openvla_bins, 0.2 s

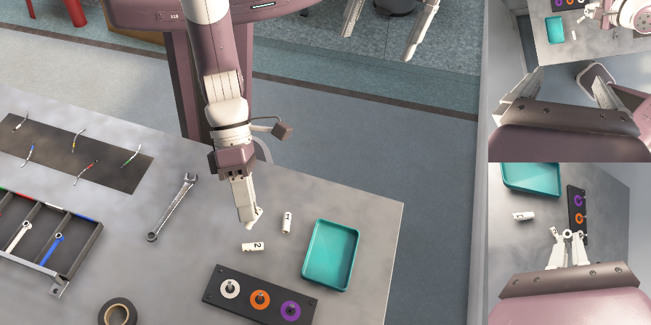R 7 86 725, 20 96 19, -17 22 -96, 14. L 208 -192 660, -23 82 52, -79 -47 39, 94. Camera 738, 0 -58 -81

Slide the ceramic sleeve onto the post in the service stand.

131 140 118 141 200 148 0 128 128 128 128 128 128 255
